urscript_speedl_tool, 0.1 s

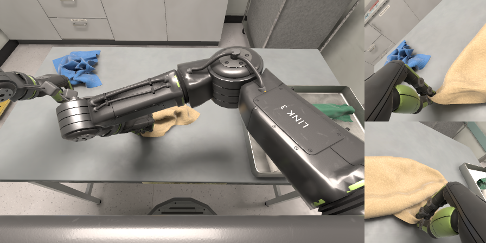R -126 469 264, 2 100 2, 68 -2 74, 0, tips 14 37 125, 23 47 125, 7 48 125, -10 43 56, -22 42 51. L -356 453 353, 1 100 0, -10 0 -99, 0, tips 14 -41 125, 25 -46 124, 8 -50 125, -10 -43 56, -22 -41 51. Base. Head 0 58. Camera 1328, 0 85 53, 100 0 0

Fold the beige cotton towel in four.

speedl(in_tool([-0.015, 0.014, -0.050, 0.00, 0.00, -0.09]), a=5) # right
rq_move(255) # right
set_thumb([0.000, 0.000, 0.000]) # right
set_index([0.000, 0.000, 0.000]) # right
set_middle([0.000, 0.000, 0.000]) # right
set_ring([0.000, 0.000, 0.000]) # right
set_little([0.000, 0.000, 0.000]) # right
speedl(in_tool([0.021, 0.007, -0.050, 0.00, 0.00, 0.00]), a=5) # left
rq_move(255) # left
set_thumb([0.000, 0.000, 0.000]) # left
set_index([0.000, 0.000, 0.000]) # left
set_middle([0.000, 0.000, 0.000]) # left
set_ring([0.000, 0.000, 0.000]) # left
set_little([0.000, 0.000, 0.000]) # left
set_base([0.000, 0.000, 0.00])
set_head([0.00, 0.00])
